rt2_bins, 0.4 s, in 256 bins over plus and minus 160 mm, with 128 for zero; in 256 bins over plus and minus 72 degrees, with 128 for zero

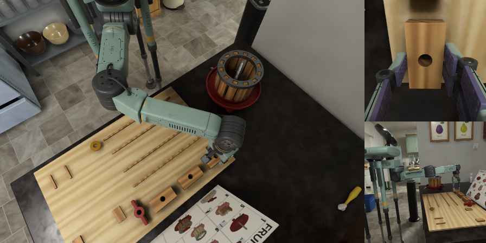R 833 103 816, 0 0 -100, -98 -18 0, 46. Base. Camera 938 -102 1551, -36 19 -91, 46 89 0

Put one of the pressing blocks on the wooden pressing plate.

0 121 135 158 128 128 128 179 128 128 128
